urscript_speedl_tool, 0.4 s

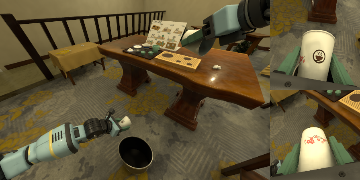R 190 85 341, -33 58 74, 91 -2 42, 58. L -66 554 311, 61 64 47, 64 -5 -77, 59. Base. Head 0 41. Camera 1159, 0 66 75, 100 0 0

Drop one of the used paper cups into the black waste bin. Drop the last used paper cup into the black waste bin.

speedl(in_tool([0.000, 0.000, 0.000, 0.00, 0.00, 0.00]), a=5) # right
rq_move(121) # right
speedl(in_tool([-0.148, 0.087, 0.175, -0.07, -0.12, 0.08]), a=5) # left
rq_move(121) # left
set_base([0.000, 0.000, 0.000])
set_head([0.00, 0.00])
